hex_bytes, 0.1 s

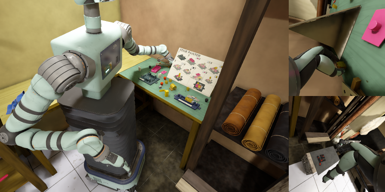R -110 659 308, 0 100 0, 95 0 -30, 81, tips 13 -10 103, 18 89 104, 3 90 105. L 278 702 1253, 37 88 30, -70 5 71, 16, tips 13 -20 105, 13 -59 105, 5 -37 62. Base. Camera 725, 0 64 77, 100 0 0

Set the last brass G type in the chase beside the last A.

800800800800800800000800800800800800800800800800800800800800800800E1A8017D8800801828801800800800800800800
